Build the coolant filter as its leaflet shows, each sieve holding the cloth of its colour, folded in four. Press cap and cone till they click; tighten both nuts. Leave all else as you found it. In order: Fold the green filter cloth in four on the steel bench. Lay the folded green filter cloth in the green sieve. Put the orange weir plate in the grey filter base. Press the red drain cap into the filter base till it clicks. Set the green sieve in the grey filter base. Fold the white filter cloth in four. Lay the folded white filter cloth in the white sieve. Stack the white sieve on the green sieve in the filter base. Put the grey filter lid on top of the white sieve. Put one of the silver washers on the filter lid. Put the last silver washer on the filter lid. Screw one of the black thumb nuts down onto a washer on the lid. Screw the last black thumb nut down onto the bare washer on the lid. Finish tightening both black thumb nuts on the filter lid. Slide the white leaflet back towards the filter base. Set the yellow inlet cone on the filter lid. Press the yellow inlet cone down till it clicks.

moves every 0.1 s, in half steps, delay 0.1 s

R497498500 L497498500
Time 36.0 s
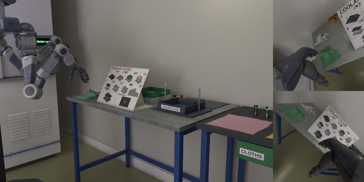C510 R401554657500600500564500577096t515488623i521606624m504606625r487607622l472604602e343563618 L371538742500600500436500423096t515512623i521394624m504394625r487393622l472396602e306541694

E500510
E500535
E499568
E499596
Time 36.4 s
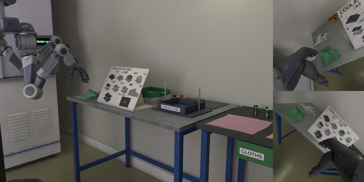C510 R401554657500600500564500577096t515488623i521606624m504606625r487607622l472604602e344563618 L371538743500600500436500423096t515512623i521394624m504394625r487393622l472396602e306540694

E499608
E499601
E499576
hold
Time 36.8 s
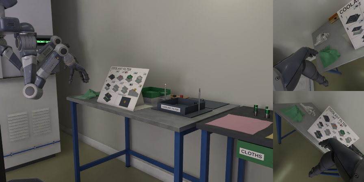C510 R401554657500600500564500577096t515488623i521606624m504606625r487607622l472604602e344563618 L371538743500600500436500423096t515512623i521394624m504394625r487393622l472396602e306540694

hold
hold
hold
hold
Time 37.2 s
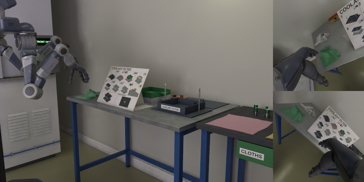C510 R401554657500600500564500577096t515488623i521606624m504606625r487607622l472604602e344563618 L371538743500600500436500423096t515512623i521394624m504394625r487393622l472396602e306540694

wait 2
R481502526500494500500e495506523 L466510506500506500500
R464504552500486500500e491510536 L434522514500514500500
R456504563500484500500e489508529 L421528519499518499500
R456504563500484500500e492506517 L424528519500516500500
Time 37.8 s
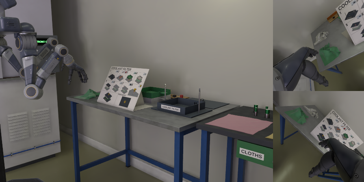C510 R397555665500600500558500581096t515488623i521606624m504606625r487607622l472604602e343564622 L363541744500600500431500427096t515512623i521394624m504394625r487393622l472396602e302545695

R460504562501484499500 L425526517500516500500
R462506560501484499500 L427526516500516500500
R462506560500484500500e506500503 L427526516500516500500
R459506560500484500500e513498498 L425526517500516500500
